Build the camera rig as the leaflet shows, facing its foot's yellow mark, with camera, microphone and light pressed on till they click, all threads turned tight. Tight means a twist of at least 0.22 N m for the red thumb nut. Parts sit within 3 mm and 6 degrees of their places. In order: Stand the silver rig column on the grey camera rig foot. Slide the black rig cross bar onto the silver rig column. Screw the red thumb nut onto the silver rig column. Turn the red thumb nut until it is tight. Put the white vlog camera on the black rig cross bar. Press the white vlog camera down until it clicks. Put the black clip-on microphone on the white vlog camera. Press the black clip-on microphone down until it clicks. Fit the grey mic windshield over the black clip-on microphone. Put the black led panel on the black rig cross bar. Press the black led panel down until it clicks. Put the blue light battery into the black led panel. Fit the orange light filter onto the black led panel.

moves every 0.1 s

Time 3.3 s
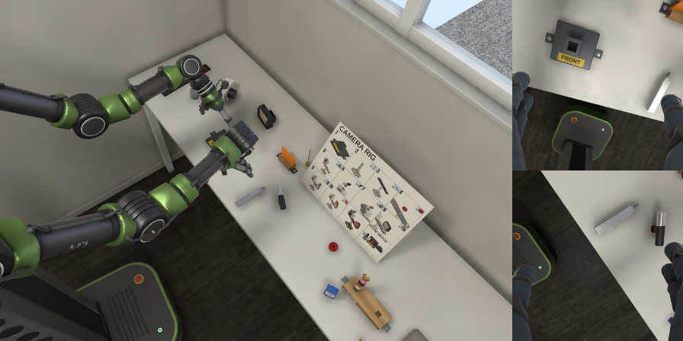C558 R476771412509599512598490515126t500425646i512574647m488574647e429709344 L465771471512599506575495434126t500575645i512426647m488426647e376715427

R499499498t500501500i500499500m500499500 L499499499
R502503493502502500500t500509500i500491500m500491500
R505508485505505500500t500512500i500488500m500488500
R510515473509510500500t500511500i500489500m500489500
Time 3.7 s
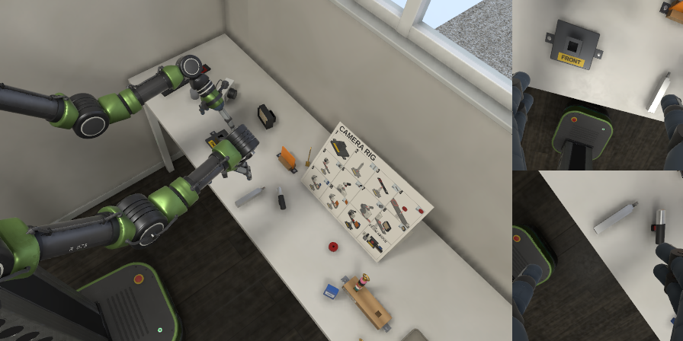C558 R477772410509599514599489512112t500435646i512563647m488563647e428710343 L465771472512599506575495434126t500575645i512426647m488426647e376715427

R512519462512514500500t500510499i500490499m500490499
R512520454515517499500t500511500i500489500m500489500
R511518451516518499500t500511500i500489500m500489500
R508514450516518498500t500512500i500488500m500488500
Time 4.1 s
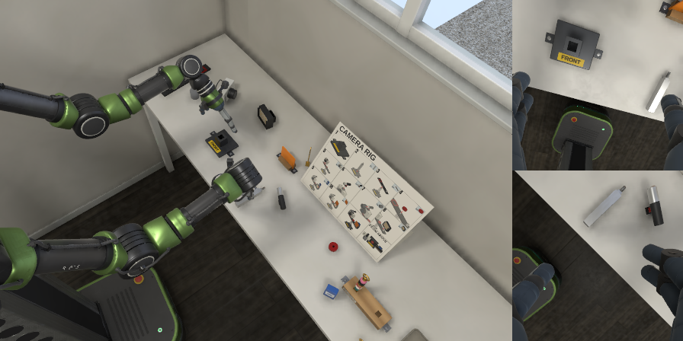C558 R481779396513595528599488492086t500448646i512551647m488551647e423720328 L465771471512599506575495434126t500575645i512426647m488426647e376715427

R505510450516518498500t500501500i500499500m500499500
R501505450515518497500t500511500i500492500m500492500 L499499499
R498501451515519497500t500504500i500496500m500496500
R495496451515519497500
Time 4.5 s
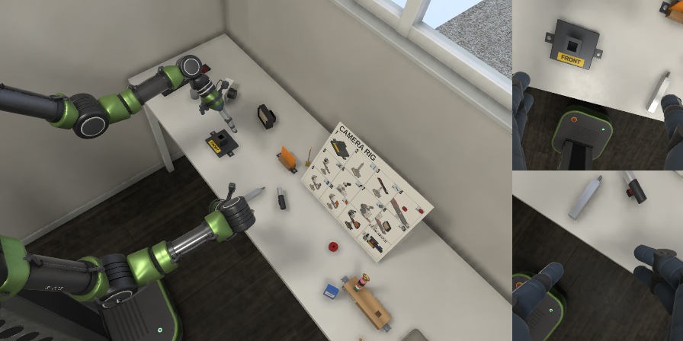C558 R482780381523589540595489470071t500456646i512544647m488544647e411729313 L465771471512599506575495434126t500575645i512426647m488426647e376715427

R493493452515519497500t500510498i500491499m500491499
R490488452515519496500t500500499i500499500m500499500
R487484454514519495500t500498500
R485479455514519495500
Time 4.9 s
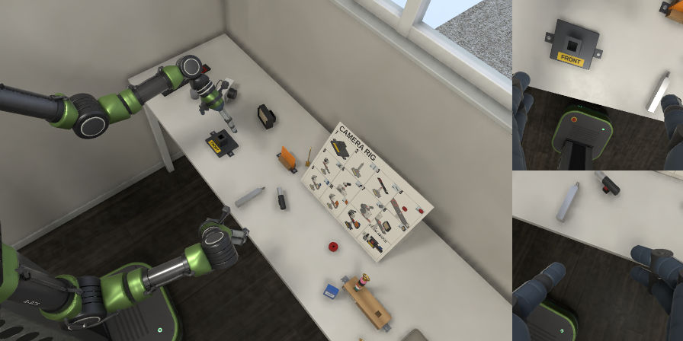C558 R479777366536580548586492449068t500457645i512542647m488542647e395733301 L465771471512599506575495434126t500575645i512426647m488426647e376715427

R483475457514519495500
R481471458514519495500
R479467460514519495500
R480467464512518495500
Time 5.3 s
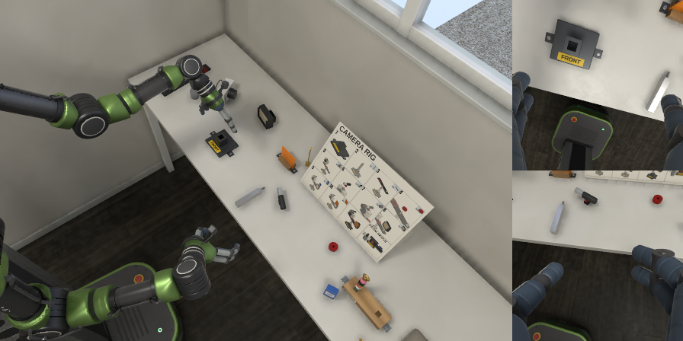C558 R473767352550570550573497431070t500456646i512542647m488542647e376734295 L465771471512599506575495434126t500575645i512426647m488426647e376714427

R483470471510515495500
R488478481507510497500
R493487490504505498500
hold
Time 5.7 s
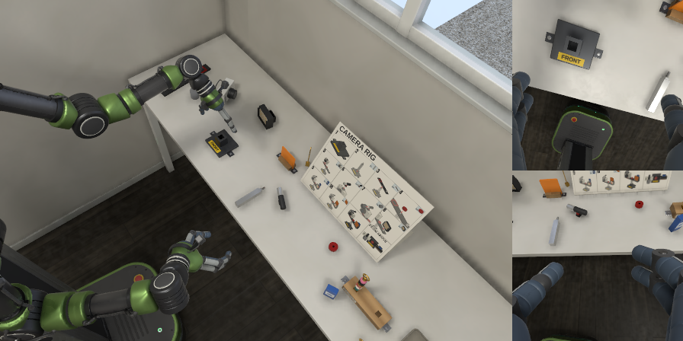C558 R470760346558565549565500424070t500456646i512542647m488542647e364732295 L465771471512599506575495434126t500575645i512426647m488426647e376714428

hold
hold
hold
hold
hold
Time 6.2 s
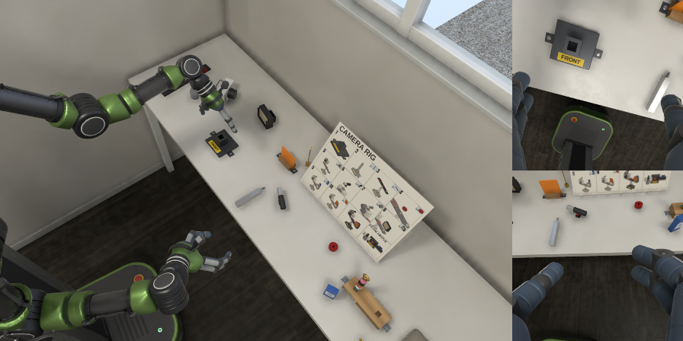C558 R470760346558564549564500424070t500456646i512542647m488542647e363732295 L465771471512599506575495434126t500575645i512426647m488426647e376714428

R498500499
R498500498
hold
R499499499
hold
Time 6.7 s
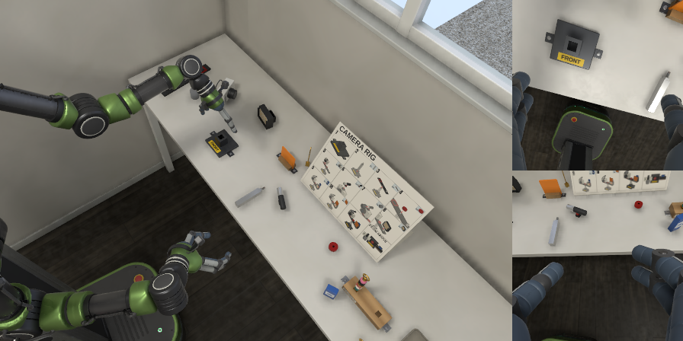C558 R470760346558564549564500424070t500456646i512542647m488542647e363732295 L465771471512599506575495434126t500575645i512426647m488426647e376714428

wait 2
B501500500
B506499498
B514498495
B524497491
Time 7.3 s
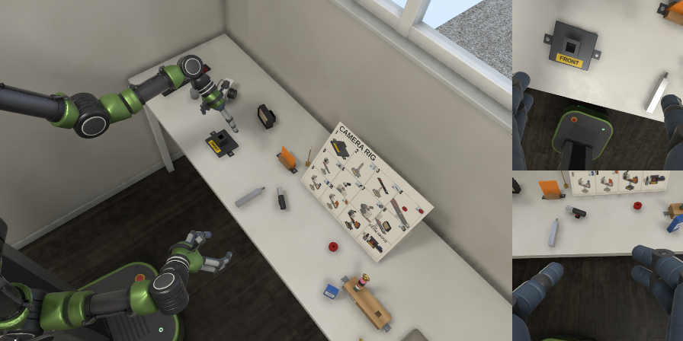C558 R471759346559564549564500423070t500456646i512542647m488542647e365732295 L467770471512599506575495434126t500575645i512426647m488426647e379714428

B534495488
B542494486
B549493484
B553492482
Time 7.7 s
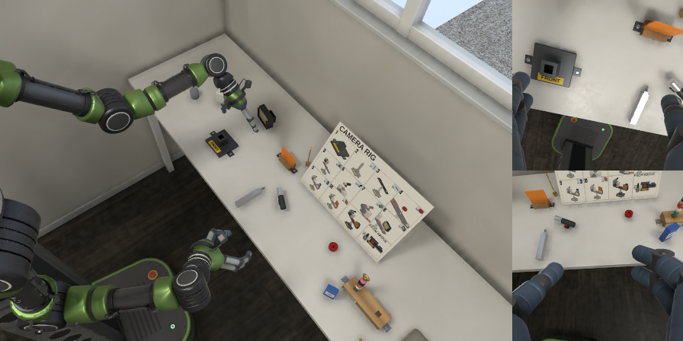C558 R487760347561564547561500421070t500456646i512542647m488542647e379732300 L488771472512599506572495431126t500575645i512426647m488426647e397714433

B556491480
B556491480
B555492481
B552493482
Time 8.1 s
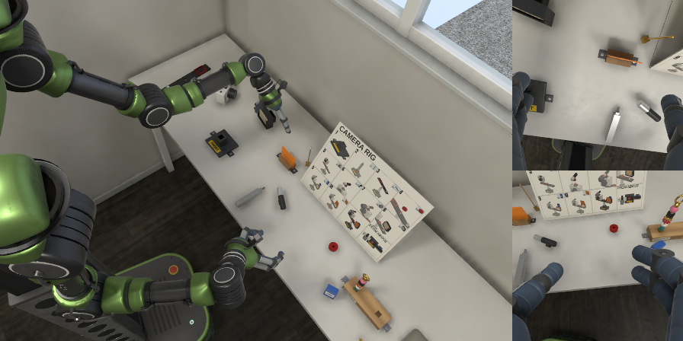C558 R510760347563565543557500418070t500456646i512542647m488542647e398732306 L518771472512599505568495427126t500575645i512426647m488426647e424714437

B548493483
B542494485
B534495488
B525497491
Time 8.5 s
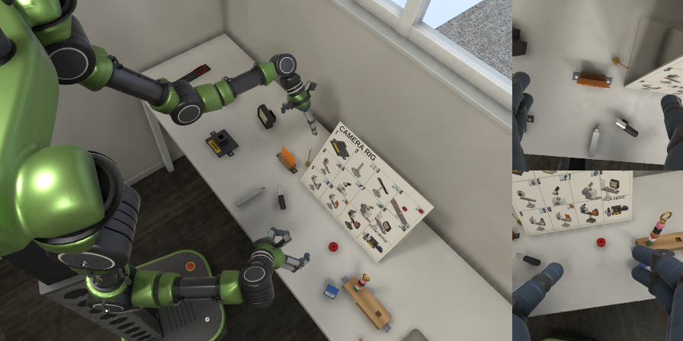C558 R527760346565565541553500415070t500456646i512542647m488542647e413731310 L540771471512599504565495424126t500575645i512426647m488426647e445715440

B515498495
hold
hold
hold
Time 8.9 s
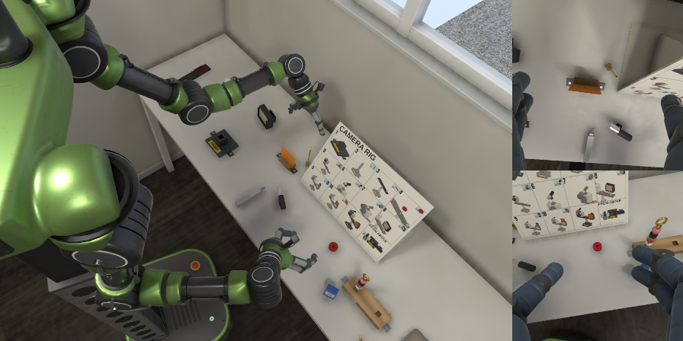C558 R530760346565564540552500415070t500456646i512542647m488542647e416731311 L544771470513599504564495424126t500575645i512426647m488426647e449715440

hold
hold
hold
hold
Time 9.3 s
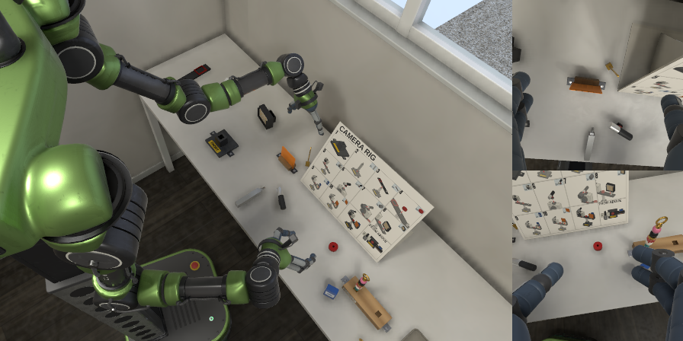C558 R530760346565564540552500415070t500456646i512542647m488542647e417732311 L544771470513599504564495424126t500575645i512426647m488426647e450714441

hold
hold
L489503491499501501500t500498500i500502500m500502500
L480509482498501503500t500490500i500510500m500510500
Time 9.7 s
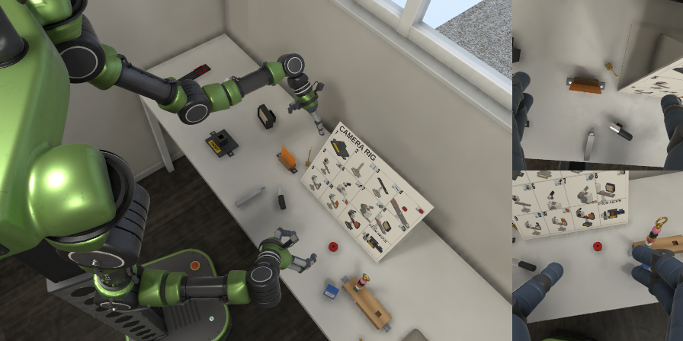C558 R530760346565564540552500415070t500456646i512542647m488542647e417732311 L544771470512599504564495424126t500575646i512426647m488426647e449715440

L469516470497502505500t500488500i500512500m500512500
L461519463496502507500t500489500i500511500m500511500
L455521457496503508500t500489500i500511500m500511500
L453522455496503508500t500489500i500511500m500511500
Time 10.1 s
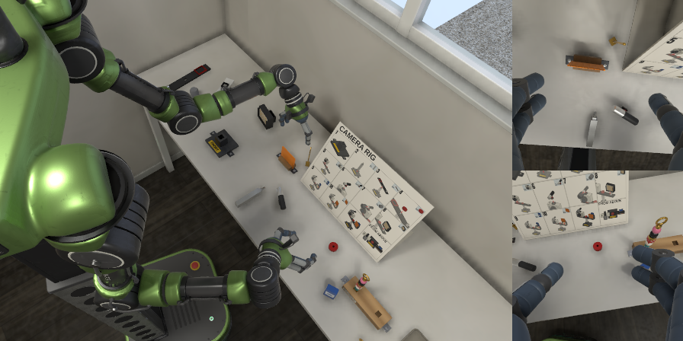C558 R530760346565565540552500415070t500456646i512542647m488542647e417732311 L533777460506600500563496422102t500561646i512441647m488441647e441721435

L452523455496503508500t500489500i500511500m500511500
L452524456496503507500t500489500i500511500m500511500
L453527457496503507500t500489500i500511500m500511500
L454530458496503507500t500489500i500511500m500511500
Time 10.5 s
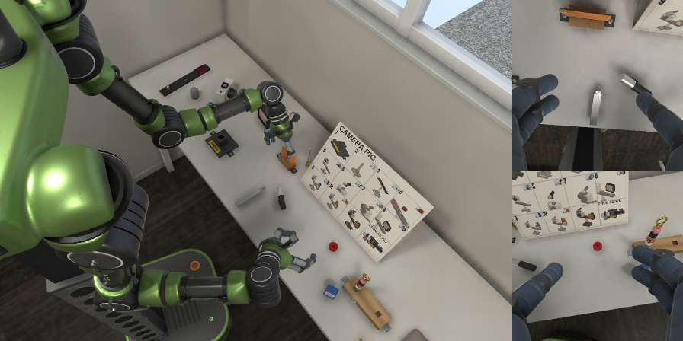C558 R530760346565564540552500415070t500456646i512542647m488542647e417732311 L518785445498600496560498420075t500547646i512454647m488454647e429728427

L456534459496502507500t500489500i500511500m500511500
L457536460496502507500t500489500i500512500m500512500
L461538465496502506500t500496499i500504499m500504499
L467538470497502505500t500483496i500513498m500513498
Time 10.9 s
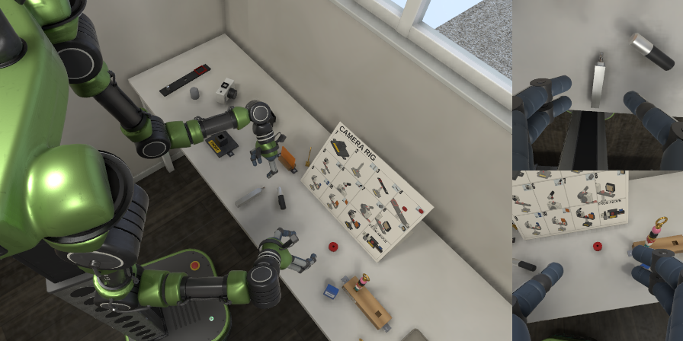C558 R530760346565564540552500415070t500456646i512542647m488542647e417732311 L504796432490599492558499419051t500535646i512467647m488467647e418732421

L475534478498501504500t500497499i500502499m500502499
L482528484499501503500t500485497i500512498m500512498
L489518490t500504502i500498501m500498501
hold
